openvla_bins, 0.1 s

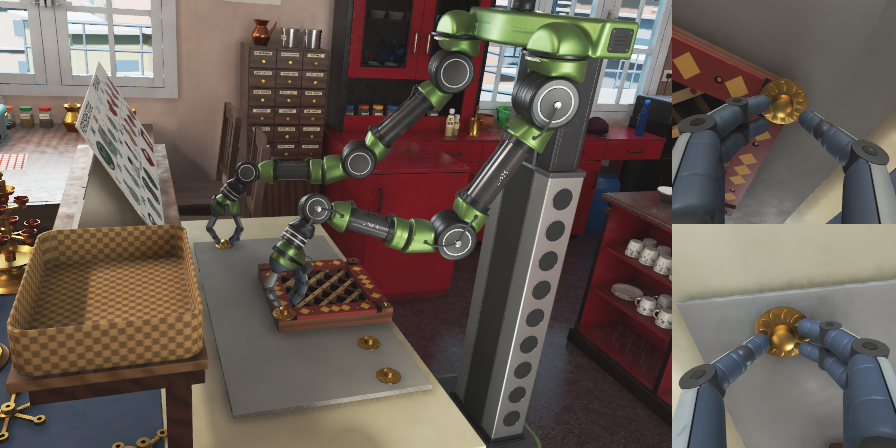R -356 50 1872, -8 92 37, 95 -5 31, 26, tips 0 -22 145, 12 21 146, -12 21 146. L -123 183 1417, -8 92 37, -79 17 -59, 26, tips 0 22 145, 12 -21 146, -12 -21 146. Base. Camera 808, 8 -92 -37

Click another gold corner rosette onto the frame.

128 128 128 128 128 128 48 128 129 128 128 126 128 128 126 128 132 126 125 130 107 119 54 128 128 128 128 128 128 128 128 128 128 128 128
